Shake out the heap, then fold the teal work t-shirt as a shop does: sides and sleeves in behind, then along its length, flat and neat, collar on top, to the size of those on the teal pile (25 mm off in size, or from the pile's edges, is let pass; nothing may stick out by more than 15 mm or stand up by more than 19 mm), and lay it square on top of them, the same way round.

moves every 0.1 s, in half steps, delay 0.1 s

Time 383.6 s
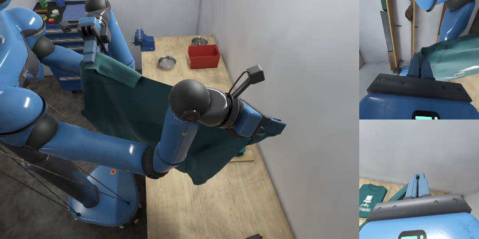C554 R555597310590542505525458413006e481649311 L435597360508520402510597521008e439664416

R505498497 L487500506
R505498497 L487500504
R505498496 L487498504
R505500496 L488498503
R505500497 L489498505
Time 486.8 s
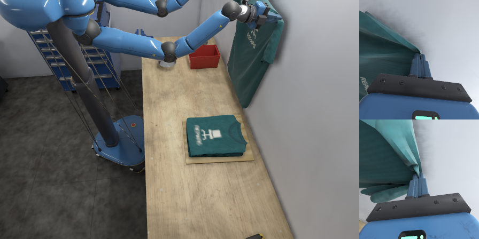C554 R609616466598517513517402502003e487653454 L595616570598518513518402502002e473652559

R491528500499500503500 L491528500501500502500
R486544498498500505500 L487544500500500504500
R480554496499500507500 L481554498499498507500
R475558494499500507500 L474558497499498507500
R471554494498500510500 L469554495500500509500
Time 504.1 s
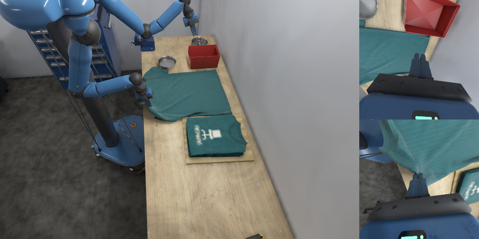C554 R456752456526596503596473513003e363708440 L528703574534593489593468517004e444694566

R523456529502500490500
R526458530500500491500
R527460532501500493500
R529460532502500490500
R530460534502500490500
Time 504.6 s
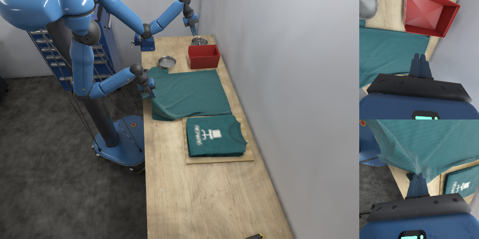C554 R463741465535594504593465512003e372711436 L528703574534593490593468517004e444694566

R528462535502500490500
R529464537502500490500
R532464538502500490500
R534466541502500490500
R533468540500500491500
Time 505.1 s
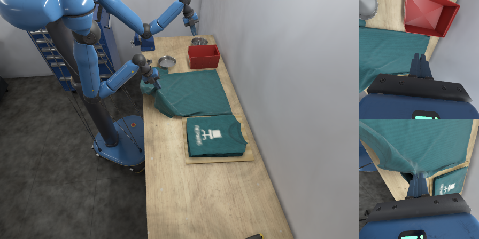C554 R471732474542590505590457511003e381713437 L528703574534593490593468517004e444694566

R526474534501500493500
R519482524502500495500
R511492513
hold
hold
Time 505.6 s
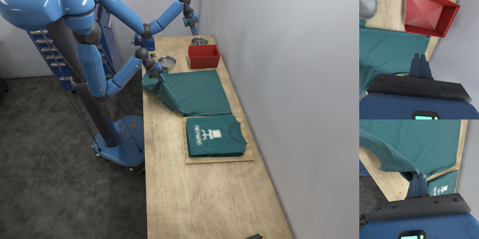C554 R477727481546588506588453511003e391715441 L528703574534593489593468517004e444694566

hold
hold
hold
hold
R498500501
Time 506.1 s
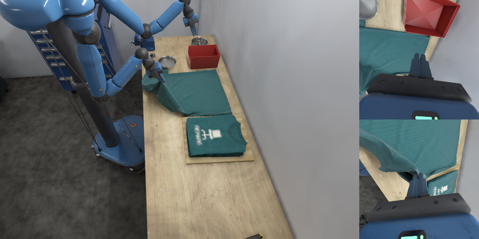C554 R477727481546588506588453511003e391715441 L528703574534593489593468517004e444694566

hold
hold
hold
hold
hold
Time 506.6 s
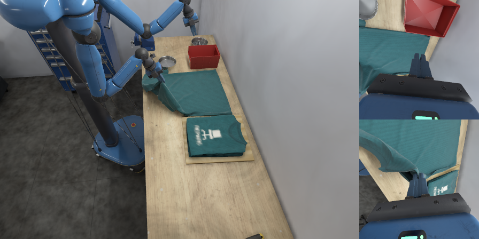C554 R476727481546588506588453511003e390715441 L528703574534593489593468517004e444694566

hold
hold
hold
hold
hold
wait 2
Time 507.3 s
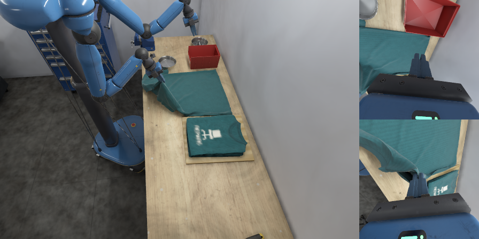C554 R476727481546588506588453511003e390715441 L528703574534593489593468517004e444694566

hold
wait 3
R507494510499500503500
R514490520
R522488532499500507500
R528488540498498510500
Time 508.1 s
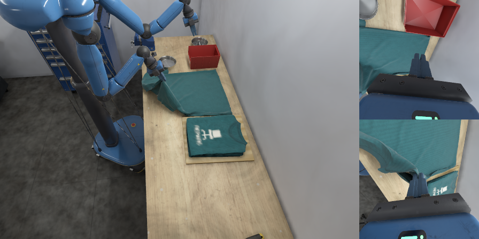C554 R478726484545589506589455511003e394716443 L528703574534593490593468517004e444694566

R531490541499498512500
R529496537499500512500
R525502532498500510500
R524510531498500510500
R526520530499500512500
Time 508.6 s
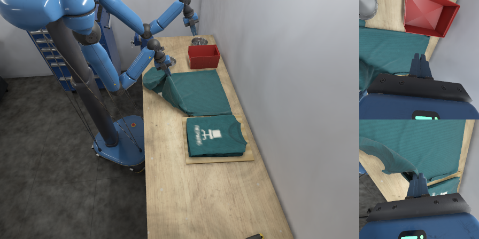C554 R486725494535594504593465513003e410715454 L528703574534593490593468517004e444694566

R525528528501500511500
R525536528500500509500
R524542526498500510500
R523546524499500512500
R522548523501500511500
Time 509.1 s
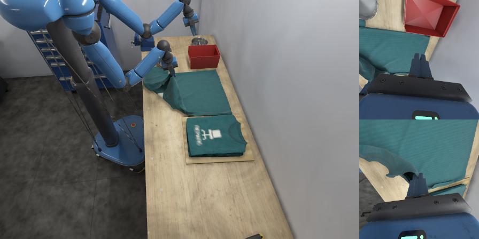C554 R493735502525597503596475513003e419713459 L528703574534593490593468517004e444694566

R519550522499500512500
R519550520498500510500
R516548519500500509500
R513546518500500509500
R512544516498500510500
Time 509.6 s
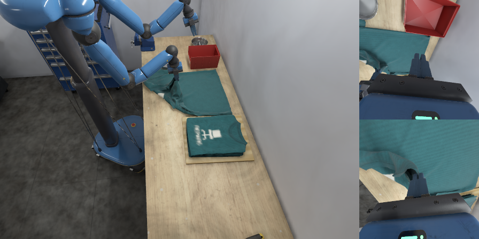C554 R499749508515599502598485513003e425711464 L528703574534593490593468517004e444694566

R512544516500500509500
R511546514500500509500
R511548513500500509500
R508550512500500509500
R507550510500500509500
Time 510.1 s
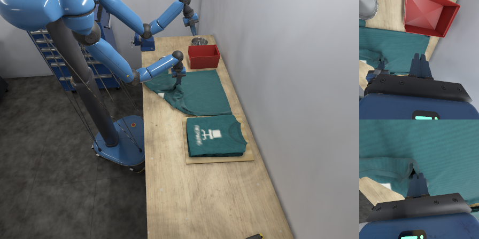C554 R502764512504600500599496513003e433707468 L528703574534593490593468517004e444694566

R506538508499500507500
R503528505500498504500
R499514503
R497504499500500500500
hold
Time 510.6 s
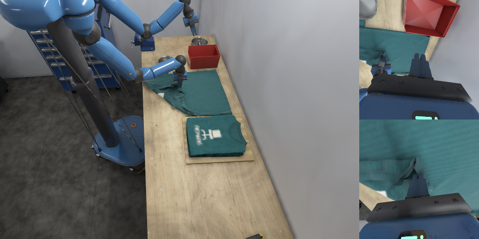C554 R503771514501600500599499514003e436706470 L528703574534593489593468517004e444694566

R500498500
hold
hold
hold
hold
R498500501500500500535
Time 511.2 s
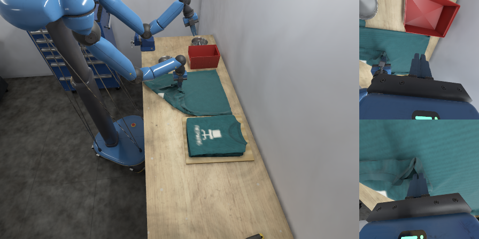C554 R503771514501600500599499513003e436705470 L528703574534593489593468517004e444694566

hold
R499498498
hold
R500500500
hold
hold
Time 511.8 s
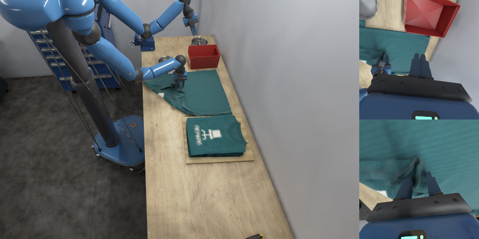C554 R503771513501600500599499513038e436706470 L528703574534593489593468517004e444694566

hold
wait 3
R500484500500500500506
R499468498500500500519
R499452494499500498500
R497442490501500497526
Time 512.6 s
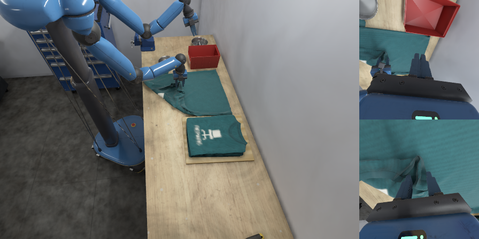C554 R503767514501600500599499513042e436706470 L528703574534593489593468517004e444694566

R496446487501500497500
R494454483499502498506
R490460480499502498500
R487466473500500500506
R483468466500500500500
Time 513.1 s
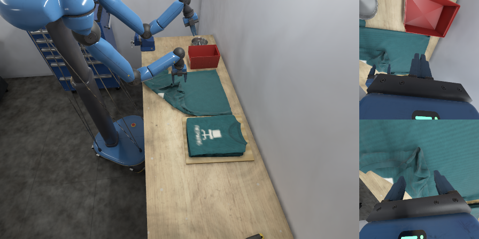C554 R502753510504600500599496513074e433707467 L528703574534593489593468517004e444694566

R478470460500500500505
R472474451
R469476446499500498506
R467480441
R466486439500500500503
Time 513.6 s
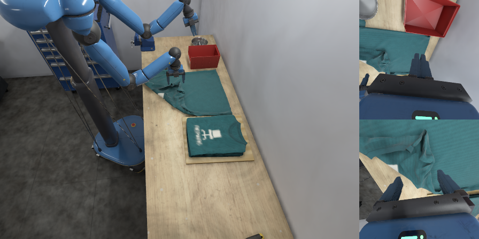C554 R495746498505600501599495513091e426711461 L528703574534593489593468517004e444694566

R470492448
R479498461
R488500479
hold
R500500500
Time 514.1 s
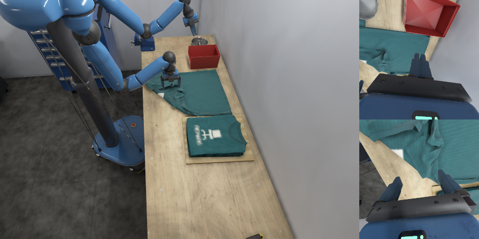C554 R488744485505600501599495513094e418714455 L528703574534593489593468517004e444694566

hold
R501500502499500498494
R499508507500500500500
R495520513499500503482
R494532521
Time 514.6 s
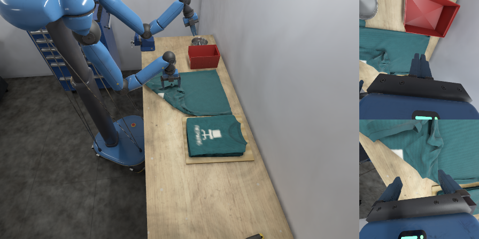C554 R488745486505600501599495513094e417714455 L528703574534593489593468517004e444694566

R496542524499500503476
R494548525
R496548524501500502488
R494550521501500502500
R494550516499500503491
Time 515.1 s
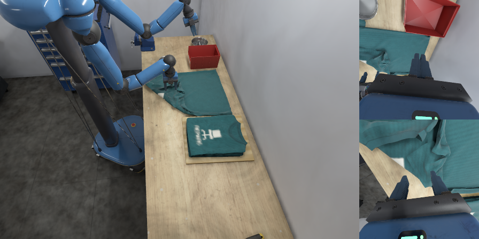C554 R487756492502600500599498513052e417714456 L528703574534593489593468517004e444694566

R495550513
R499550512501500502494
R498552510
R497550508502500499497
R497540504
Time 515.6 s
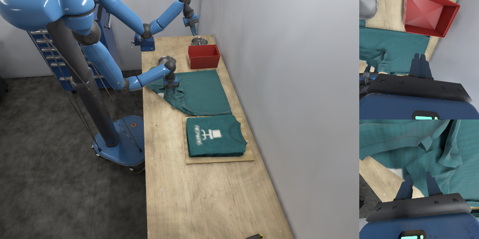C554 R486771496500600499599500513037e417714457 L528703574534593490593468517004e444694566

R498528501
R498514501
hold
hold
hold
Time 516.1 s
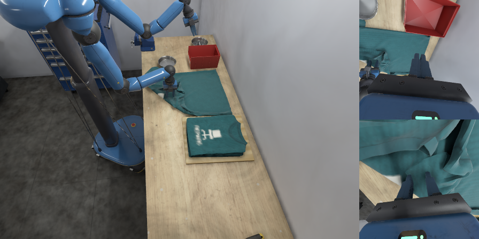C554 R486777497500600500599500513034e417714457 L528703574534593489593468517004e444694566

R500500500
hold
R500502500
hold
R500500500500500500490
hold
R500500500
hold
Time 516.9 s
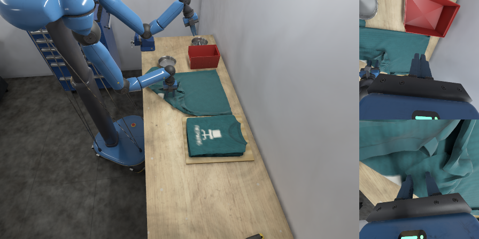C554 R486778497500600500599500513034e417714457 L528703574534593489593468517004e444694566

R500502500500500500497
hold
hold
hold
R500500500500500500490
